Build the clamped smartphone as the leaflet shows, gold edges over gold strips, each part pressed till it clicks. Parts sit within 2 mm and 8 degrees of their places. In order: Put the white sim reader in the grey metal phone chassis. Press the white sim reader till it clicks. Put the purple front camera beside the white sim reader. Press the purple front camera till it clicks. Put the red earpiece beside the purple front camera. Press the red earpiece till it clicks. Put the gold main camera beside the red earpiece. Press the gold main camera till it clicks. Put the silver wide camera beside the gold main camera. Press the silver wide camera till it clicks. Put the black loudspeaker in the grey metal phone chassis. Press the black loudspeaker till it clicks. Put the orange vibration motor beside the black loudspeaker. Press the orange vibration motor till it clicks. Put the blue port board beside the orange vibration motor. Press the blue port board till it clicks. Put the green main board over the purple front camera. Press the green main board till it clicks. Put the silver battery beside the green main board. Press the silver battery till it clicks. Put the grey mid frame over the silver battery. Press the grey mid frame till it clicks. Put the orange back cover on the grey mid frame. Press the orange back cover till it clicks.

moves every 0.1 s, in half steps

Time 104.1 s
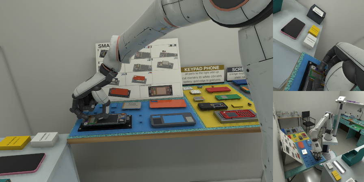C523 R452587395499600500401499513012t524542655i525590657m509561603r486557590l469557579e537492312

Rr500500503
Rm500501501r500500503l500500502
R500494500i500501500m500501501l500500502
R498490500l500499502
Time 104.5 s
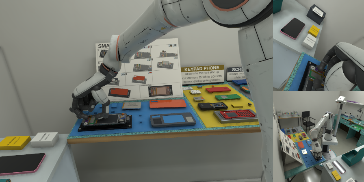C523 R452586395499600500401499513013t524542655i525591657m509562605r486557594l469557582e537492312

R490490498500500498500
R478494499501500496500i500499500l501499501
R476500499499500496500l501499501
R486504499l501499501
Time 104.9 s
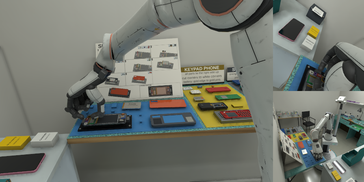C523 R448586395502600499401502513013t524542655i525591657m509562605r486557594l470556584e535493313

R498508500
R502516498
R504526499
R507534497
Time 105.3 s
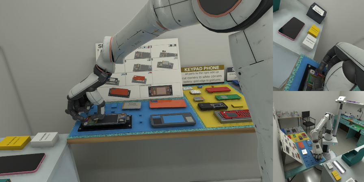C523 R448588395502600500401502513012t524543652i525591657m509562605r486557594l470555584e534494314

R505542497
R505544497
R503544496t500499504
R502542498t500498506
R500526498t500498507
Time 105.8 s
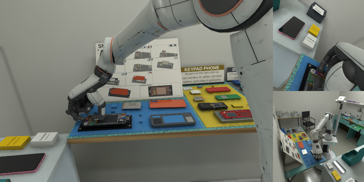C523 R448589395502600500401502513011t524544650i525590655m509562605r486557594l470555584e534494314

R498502498t500498508i499500502
R496484499t500497507
R499474504t500497505
R501470506t500497502i500499499
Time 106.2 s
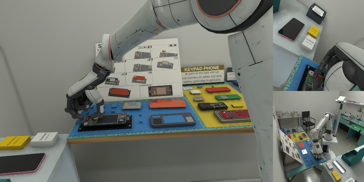C523 R448586395502600499401503513013t524542658i524591657m509562605r486557594l470555584e534494313

R502474509t500500498
R503486507t500501496
hold
hold
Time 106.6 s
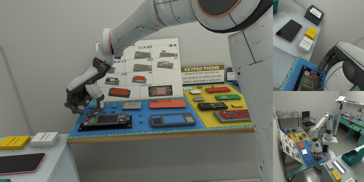C523 R448582397502600499401502513013t524542655i525591657m509562605r486557594l470555584e534494314

R502498498
hold
R506498501500502500500t499494500i499506500
R511496504500506500500t498489502i498511502
R520494512502514500500t498488505i498511504
